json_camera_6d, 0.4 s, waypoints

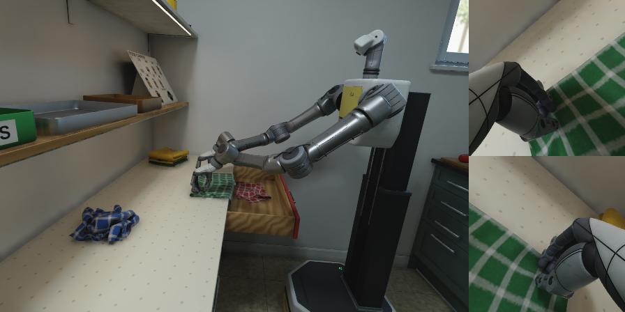R -172 100 1486, -10 96 26, -99 -10 -2, 9, tips 17 39 134, 25 64 135, 7 64 135, -11 65 131. L -159 162 1261, -10 96 26, 99 12 -5, 9, tips 17 -39 134, 24 -63 135, 6 -64 135, -11 -64 131. Base. Camera 1313, 7 -96 -26
{"right": {"position": [-0.172, 0.100, 1.486], "rotation": [-0.006, 0.264, -0.964, -0.995, -0.100, -0.021], "gripper": 0.009, "thumb": [0.017, 0.039, 0.134], "index": [0.025, 0.064, 0.135], "middle": [0.007, 0.064, 0.135], "ring": [-0.011, 0.065, 0.131]}, "left": {"position": [-0.159, 0.162, 1.261], "rotation": [0.080, -0.256, 0.963, 0.992, 0.116, -0.052], "gripper": 0.009, "thumb": [0.017, -0.039, 0.134], "index": [0.024, -0.063, 0.135], "middle": [0.006, -0.064, 0.135], "ring": [-0.011, -0.064, 0.131]}, "base": [0.000, 0.000, 0.000]}

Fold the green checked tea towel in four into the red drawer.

{"right": {"position": [-0.168, 0.072, 1.478], "rotation": [0.035, 0.258, -0.965, -0.994, -0.090, -0.060], "gripper": 0.036, "thumb": [0.014, 0.023, 0.134], "index": [0.025, 0.078, 0.135], "middle": [0.007, 0.078, 0.135], "ring": [-0.011, 0.078, 0.131]}, "left": {"position": [-0.155, 0.134, 1.253], "rotation": [0.073, -0.258, 0.964, 0.991, 0.128, -0.041], "gripper": 0.009, "thumb": [0.017, -0.038, 0.133], "index": [0.024, -0.064, 0.135], "middle": [0.006, -0.063, 0.135], "ring": [-0.011, -0.064, 0.131]}, "base": [0.000, 0.000, 0.000]}
